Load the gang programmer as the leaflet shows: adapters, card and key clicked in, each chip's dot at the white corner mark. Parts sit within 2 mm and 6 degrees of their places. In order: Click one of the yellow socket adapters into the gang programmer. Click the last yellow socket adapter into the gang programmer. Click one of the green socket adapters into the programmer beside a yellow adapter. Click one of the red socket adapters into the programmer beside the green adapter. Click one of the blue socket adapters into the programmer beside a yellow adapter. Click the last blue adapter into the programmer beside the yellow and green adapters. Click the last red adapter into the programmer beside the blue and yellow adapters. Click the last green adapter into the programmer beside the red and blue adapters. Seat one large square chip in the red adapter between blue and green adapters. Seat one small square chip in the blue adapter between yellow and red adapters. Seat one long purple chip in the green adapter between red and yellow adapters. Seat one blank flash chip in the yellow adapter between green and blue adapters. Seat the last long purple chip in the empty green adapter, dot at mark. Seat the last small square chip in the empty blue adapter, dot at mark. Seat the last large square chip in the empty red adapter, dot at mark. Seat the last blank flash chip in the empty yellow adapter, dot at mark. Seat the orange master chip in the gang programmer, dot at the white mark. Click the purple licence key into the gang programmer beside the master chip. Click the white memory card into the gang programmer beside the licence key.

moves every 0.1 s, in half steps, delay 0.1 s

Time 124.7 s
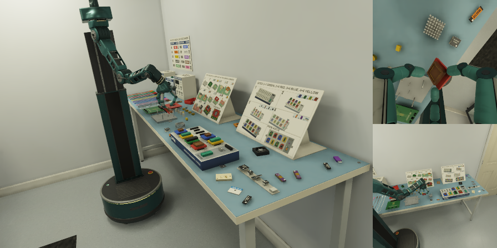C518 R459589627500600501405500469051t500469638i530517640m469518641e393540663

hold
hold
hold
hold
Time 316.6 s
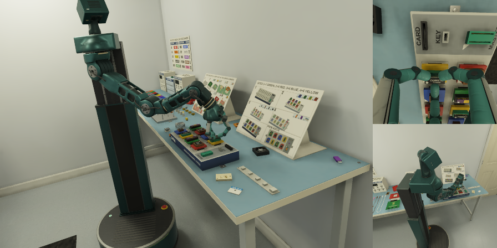C518 R523604511500600503401499512020t500482635i515509637m483510637e449566541

R500506500
R500506500
hold
R498504501
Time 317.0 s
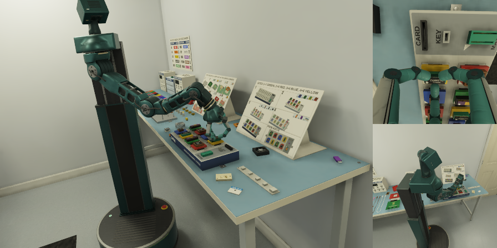C518 R523606511500600503401500512020t500482635i515508637m483510637e449567541

hold
Rt500501500
Rt500499500i499500499m502499498
Rt500496501i503502500m499501499
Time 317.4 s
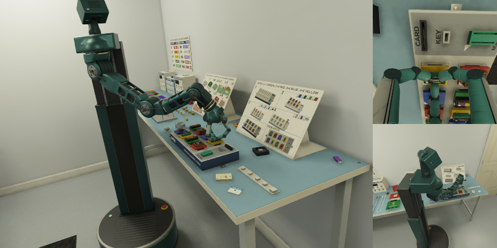C518 R523606511500600503401500512020t500482635i515508636m483510637e449567541

Rt500495501i506503500m496502500
Rt500496501i506503500
Rt500497500i505503500
Rt500498500i502501500
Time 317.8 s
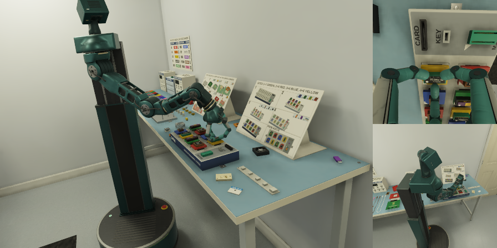C518 R523606511500600503401499512028t500478636i519511636m481511637e449567541

hold
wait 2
R500488500
R500476500t500498500i502501500m498501499
R502470499
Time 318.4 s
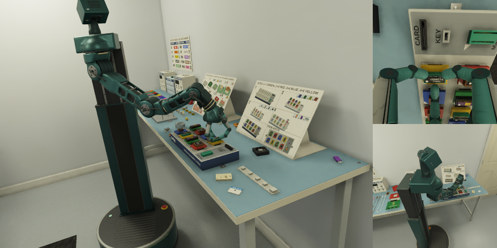C518 R523605511500600503401499512031t500476636i521512636m479512637e449567541

R500468500
R500470500m499501500
R500476500
R500484500
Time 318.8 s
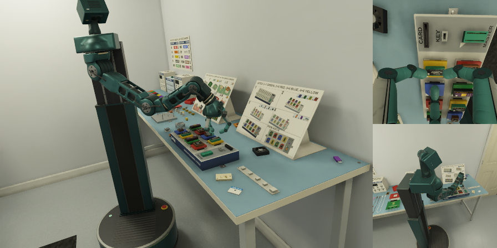C518 R523599511500600503401500512035t500474636i523513636m478513636e450564540

R500490500
hold
hold
R498500501
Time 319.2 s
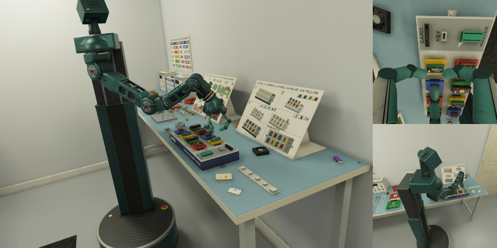C518 R523596511500600503401499512035t500474636i523513636m477513636e451563540

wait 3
R500494500
R500484500e499484498
R500472500e498470501
R500464500e498462501
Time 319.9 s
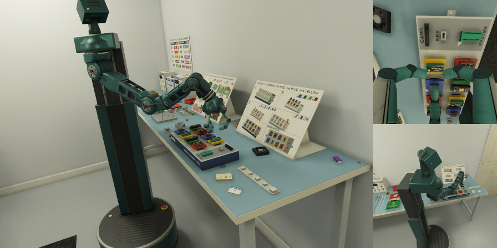C518 R523595511500600503401499512035t500474636i523513636m477513636e451562540

R500456500e499458498
R500448500e501456497
R500452500e501458497
R500458500e499460498
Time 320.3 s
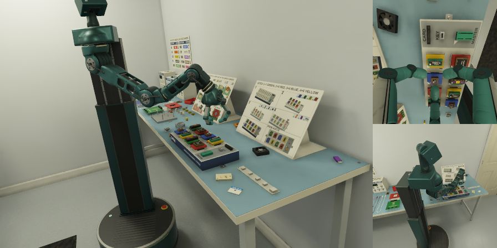C518 R523585511500600503401500512035t500474636i523513636m477513636e451553540

R500460500e500460500
R500462500e498462501
R500462500e500462500
R498462501e499464498
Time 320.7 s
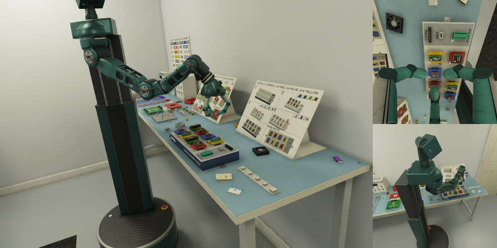C518 R523576511500600503401500512035t500474636i523513636m477513636e451544540

R500464500e497464499
R500464500e498462501
R500462500e498460501
R500460500e498460501
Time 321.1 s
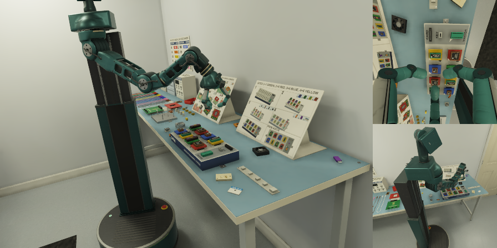C518 R523567511500600503401500512035t500474636i523513636m477513636e451536540

R500458500e499460498
R500462500e499462498
R500462500e497462499
R498460501e497460499
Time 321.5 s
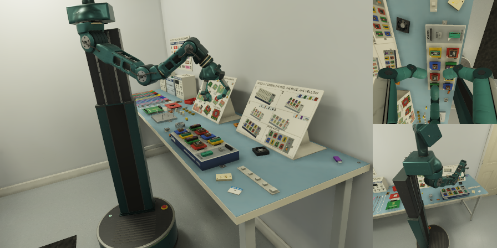C518 R523558511500600503401500512035t500474636i523513636m477513636e452527540

R498458501e497460499
R500460500e499460498
R500466500e498464501
R500478500e496470501
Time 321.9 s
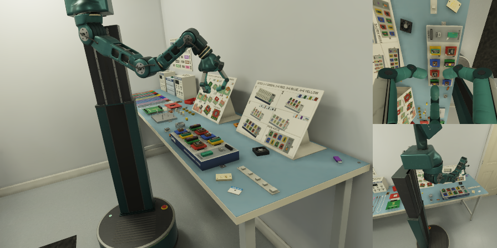C518 R523550511500600503401500512035t500474636i523513636m477513636e451518540

R500490500
hold
hold
hold
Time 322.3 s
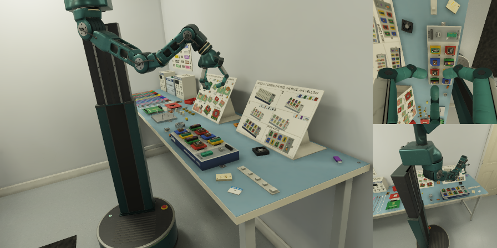C518 R523547511500600503401499512035t500474636i523513636m477513636e451514540

hold
B501500501
B509500507
B522500517
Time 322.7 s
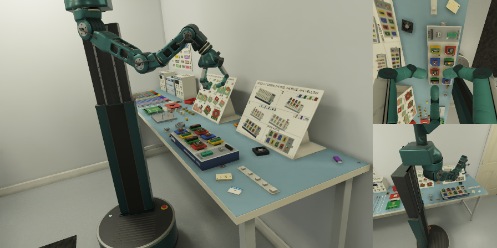C518 R523547511500600503401499512035t500474636i523513636m477513636e451514540

B536501527
R502504489502500499500 B547501536
B555502541
B558502544
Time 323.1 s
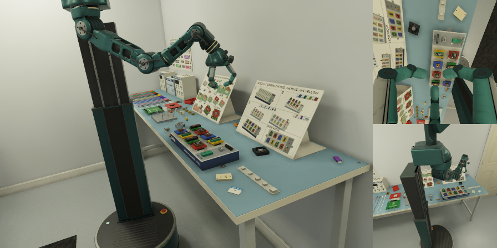C518 R532546508500600503400500503035t500474636i523513636m477513636e457514531

R503500501 B557502544
B552502540
B544502535
B533501525
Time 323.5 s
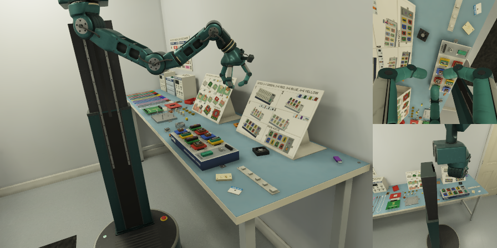C518 R547547503500600503401500489035t500474636i523513636m477513636e469514517

R497498503 B519501514
hold
hold
hold
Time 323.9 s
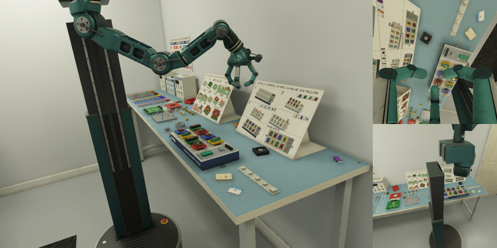C518 R551547502499600503401500486035t500474636i523513636m477513636e474514511

hold
hold
hold
hold
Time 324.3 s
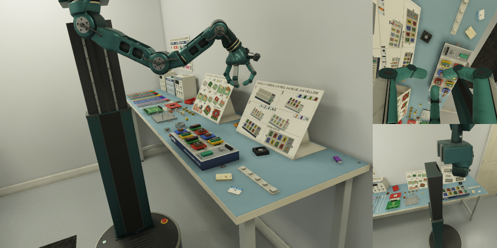C518 R550546503500600503401500486035t500474636i523513636m477513636e473514512

hold
hold
hold
R496506508500496500500 B500500500
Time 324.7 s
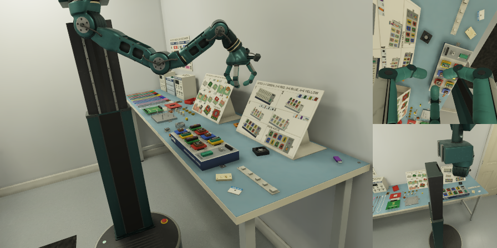C518 R550546503500600503401500486035t500474636i523513636m477513636e474514512

R493516517499490503500
R482532540498480505500
R470546566496466506500
R456562587494456506500
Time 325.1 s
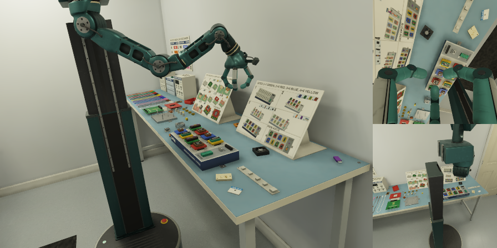C518 R547552509497600502403497474035t500474636i523513636m477513636e472517514

R447570599493448509500
R441572599494444508500
R435570594496444508500
R430570590496442506500
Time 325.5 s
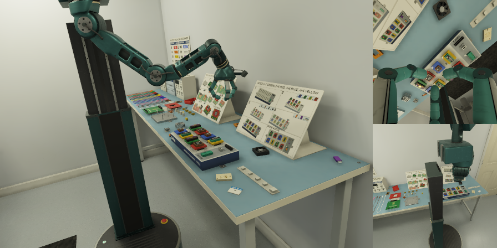C518 R536567531492600494421490439035t500474636i523513636m477513636e465527524

R425570588498440505500
R418566586499442504500
R412564581499442504500
R408564576501440504500
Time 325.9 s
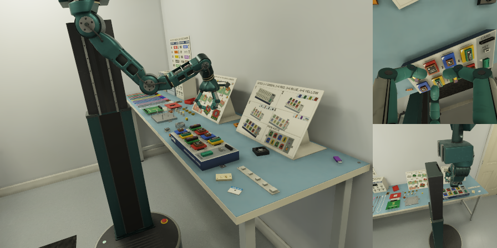C518 R519582550493599488457486411035t500474636i523513636m477513636e453538533

R405562573503438503500
R400560566505438502500
R396558561507438502500
R390556555510438503500
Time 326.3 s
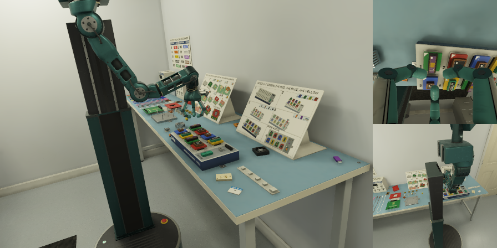C518 R498596566498599488503488401035t500474636i523513636m477513636e439546537

R388556549511440502500
R390556543511442502500
R395554534511448502500
R415552523511460502500
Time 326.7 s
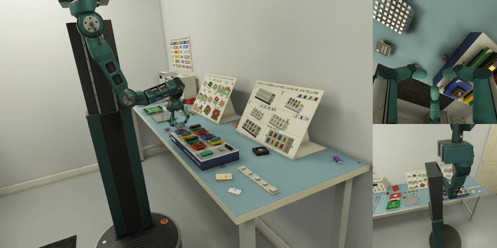C518 R473608577501600495547495412035t500474636i523513636m477513636e423552537

R439548513510472503500
R470540504505484502500
R492528501
R500514500
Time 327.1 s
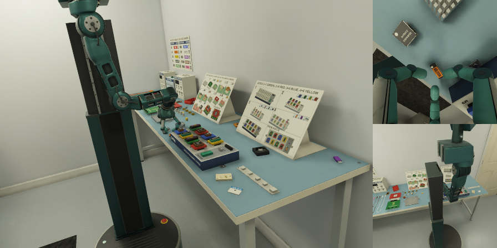C518 R462618580500600500562500422035t500474636i523513636m477513636e415553535

hold
hold
hold
hold
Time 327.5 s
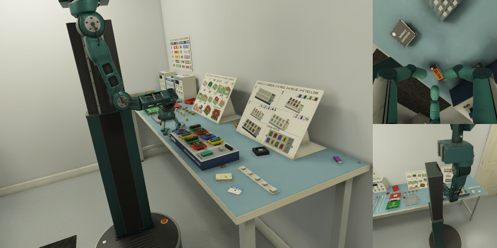C518 R462619580500600500562500422035t500474636i523513636m477513636e416553535

R502508499
R502516499500498500500
R500520500498496501500
R500518500
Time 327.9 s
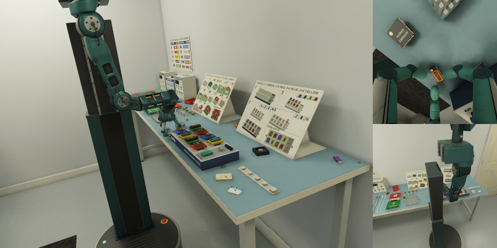C518 R462621580500600500563500422035t500474636i523513636m477513636e416553535

R500510500
hold
hold
Rt500503500i498499500m502499500
Rt500509500i493496500m507496500
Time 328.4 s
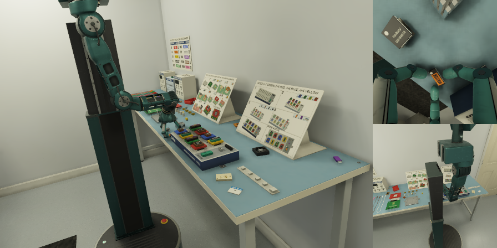C518 R462623580500600499563500423035t500474636i523513636m477513636e417553535

Rt500501500i499500500m501500500
Rt500501499i498499499m502499499
Rt500502500i497498500m503498500
hold
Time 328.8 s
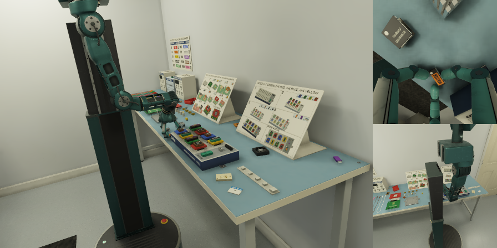C518 R462623580500600499563500423028t500478636i520511636m481511636e417553535

hold
Rt500504500i496498500m504498500
Rt500500499i498499499m502499499
Rt500500499m502499498
Ri498499498
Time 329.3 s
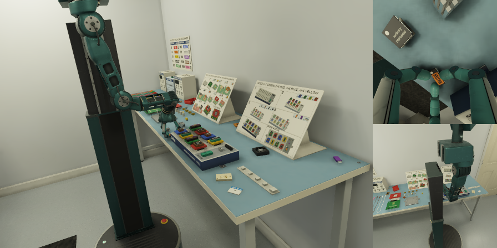C518 R462623580500600499563500423021t500482636i517510637m484509637e417553535

hold
hold
R500490500
R500474500
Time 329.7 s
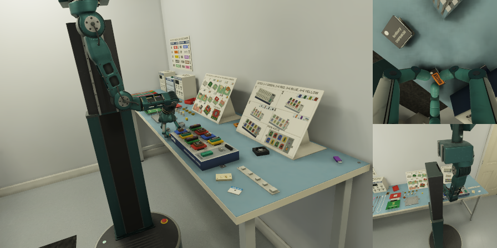C518 R462623580500600499563500423021t500481636i517510636m484509636e417553535

R503448501
R510428499502504499500
R543424483502518499500
R574430464502534499500
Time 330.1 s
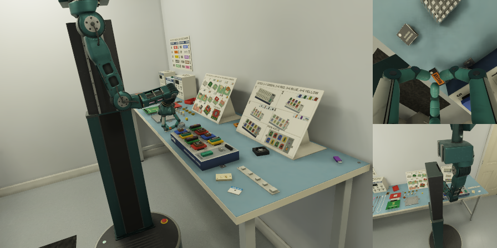C518 R464610580500600500561500421021t500481636i517510636m484509635e416553535

R593448444500542500500
R598466428500546500500
R594478417500546500500
R585484409500546500500
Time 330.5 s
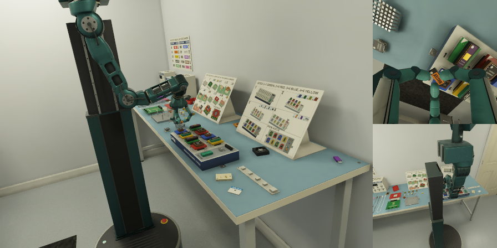C518 R484600566500600501532501405021t500481636i517510636m484509635e425552534

R576488402498546501500
R568490396498544501500
R561494390499544498500
R555496385499544498500
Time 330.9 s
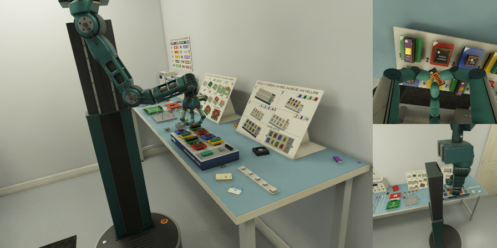C518 R500597543500600502498502400021t500481636i517510636m484509635e434549528

R544498383500542500500
R535500380500540500500
R527504376497540499500
R519508377498540501500
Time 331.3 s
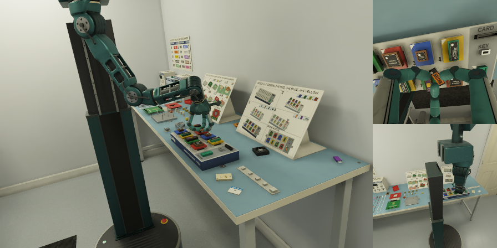C518 R509597517500600502466502406021t500481636i517510636m484509635e439546518

R510514382500538500500
R502518391497534499500
R497528418498524501500
R494534447498516501500
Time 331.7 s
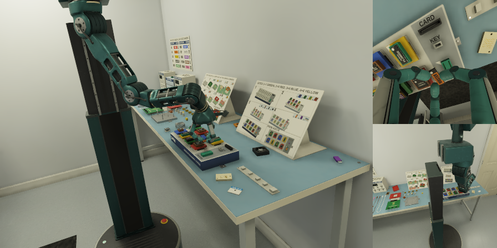C518 R511601492500600502442502418021t500481636i517510636m484509635e442543508

R496532476
R498522494
R501510502
R501504502
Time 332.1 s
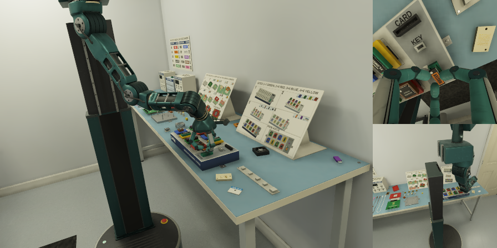C518 R510607487500600501438501421021t500481636i517510636m484509635e442542505

hold
hold
hold
R497502499500502500500
R497504499502504499500
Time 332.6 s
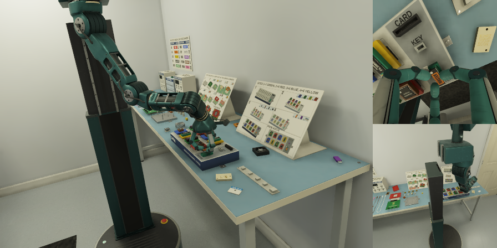C518 R510607487500600501438501421021t500481636i517510636m484509635e442542505

R499506498
R500508500
R500508500
R500506500
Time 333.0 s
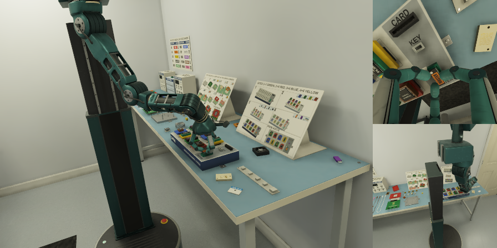C518 R510609487500600502437502422021t500481636i517510636m484509635e442542505

R500504500
R500504500
hold
hold
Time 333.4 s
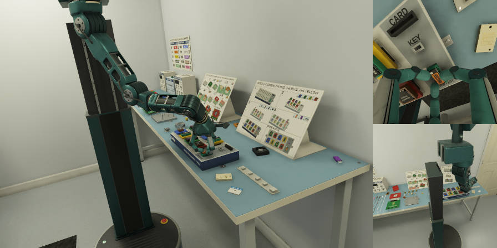C518 R510610487500600502437502422021t500481636i517510636m485509635e442542504

Rt500499500i499500499m499500500
Rt500497501i502501500m497502501
Rt500495501i504502501m495503501
Ri504502501
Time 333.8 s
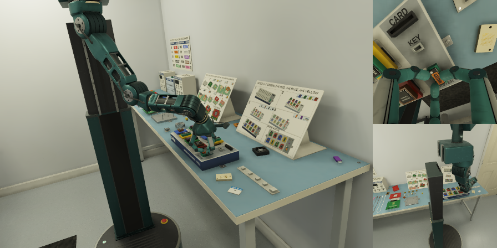C518 R510610487500600502437502422023t500479636i517510636m483510636e442542504

hold
hold
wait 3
R500488500
R499476496500502500500t500498500i502501500m498501500
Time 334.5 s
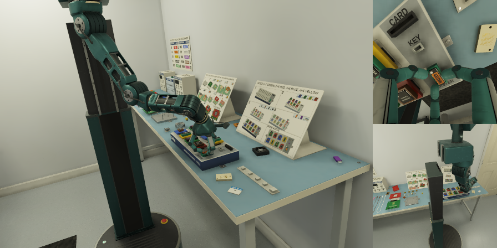C518 R510610487500600502437502422031t500476637i520512636m480512636e442542504

R491466469498512501500t500497500i503502500m497502500
R483462434497524503500t500497500
R470464402498534505500
R459468383499540504500
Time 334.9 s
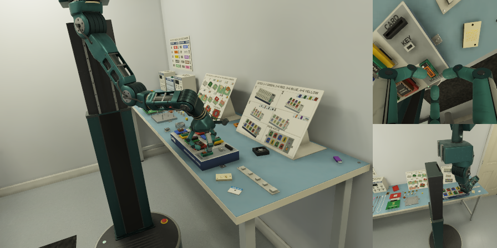C518 R508603480500600501430500429036t500474637i523513637m477513636e440542503

R449472378498544505500
R442474382498546507500
R435474385498546505500
R428476390498544505500
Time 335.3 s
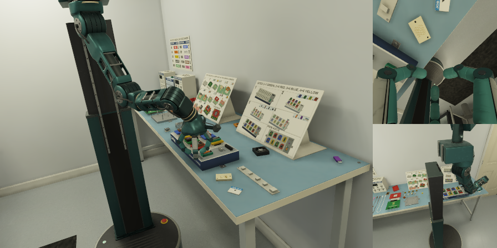C518 R497597454496600501411497455037t500473637i523514637m477514636e437539492

R423476393498544505500
R416476398498544505500
R410478404499544504500
R405478408499546504500
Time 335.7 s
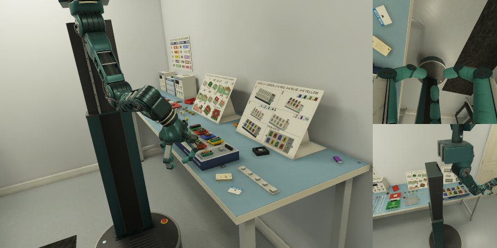C518 R479591431493600502401493488037t500473637i523514637m477514636e430537483

R399478417499544503500
R394476420497544503500
R390476428497544503500
R386478434499544503500
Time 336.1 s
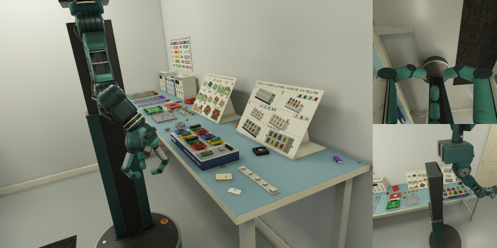C518 R456586412492600504403491522037t500473637i523514637m477514636e421534475

R382478440499544503500
R380478446499544503500
R376476454499544503500
R374476459499544503500
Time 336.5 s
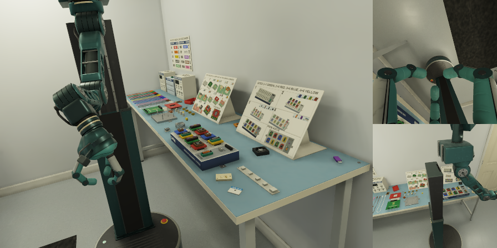C518 R430581399493600506416491554037t500473637i523514637m477514636e410532469

R372478466498542501500
R371478475498542501500
R367478483499542503500
R369476488499542503500
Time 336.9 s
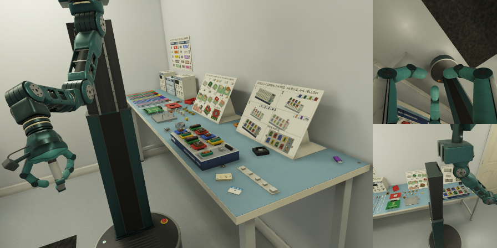C518 R401576392495600508438491578037t500473637i523514637m477514636e398529466

R369476495498542501500
R367478502498542501500
R368476510498542501500
R370476516496542501500
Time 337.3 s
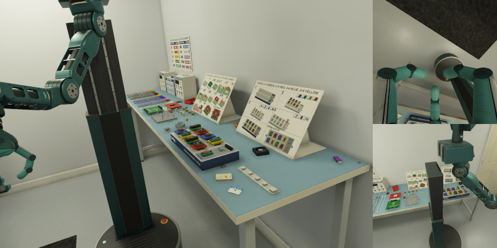C518 R372571391497600508467491594037t500473637i523514637m477514636e385525465

R370478522496540501500
R373478529496540501500
R373478538496540501500
R375476541496540501500
